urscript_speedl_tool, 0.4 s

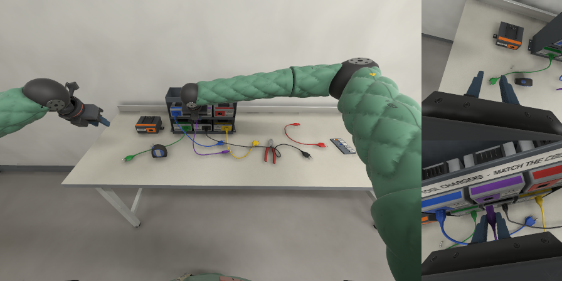R -67 446 638, 1 85 53, 100 0 -2, 19. L -445 376 496, 0 85 52, 100 0 0, 36. Base. Head 0 43. Camera 601, 0 69 73, 100 0 0

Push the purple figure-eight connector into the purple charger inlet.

speedl(in_tool([0.022, 0.002, 0.012, 0.00, -0.02, 0.00]), a=5) # right
rq_move(255) # right
speedl(in_tool([0.000, 0.000, 0.000, 0.00, 0.00, 0.00]), a=5) # left
rq_move(171) # left
set_base([0.000, 0.000, 0.000])
set_head([0.00, 0.00])
